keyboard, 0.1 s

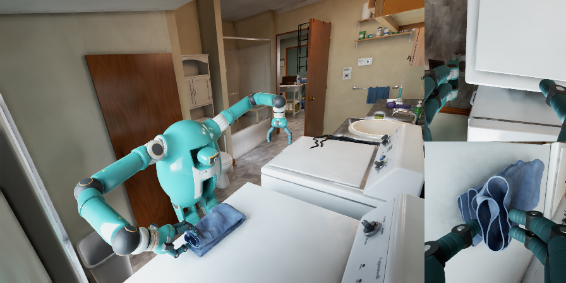R -141 544 532, 61 60 52, 45 -80 39, 32, tips 0 -25 145, 12 24 147, -12 24 147. L 357 433 1104, 0 100 1, 78 0 -63, 106, tips 0 62 146, 12 -61 147, -12 -61 147. Base. Camera 598, -4 34 94, 99 11 0

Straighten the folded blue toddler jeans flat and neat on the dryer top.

R> a4 r1 s3 x1
